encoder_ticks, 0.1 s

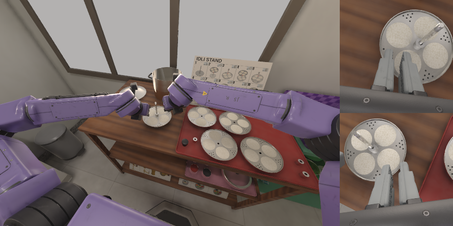R joints 116 9 84 93 67 77 34, 503 133 927, 46 32 -83, 56 -83 -1, 14. L joints 147 70 45 136 47 86 48, 479 265 886, 60 10 -79, 15 -99 -2, 14. Torso joints 567. Base. Head 17 45. Camera 128 24 1286, 68 21 -71, 29 -96 0
3365,2147,2999,3105,2805,2919,2432,14,3718,2846,2562,3596,2588,3029,2599,14,567,0,0,2048,2241,2560

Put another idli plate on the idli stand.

3405,2238,2967,3236,2761,2980,2582,14,3646,2721,2639,3566,2665,2955,2644,14,567,0,0,2048,2241,2560
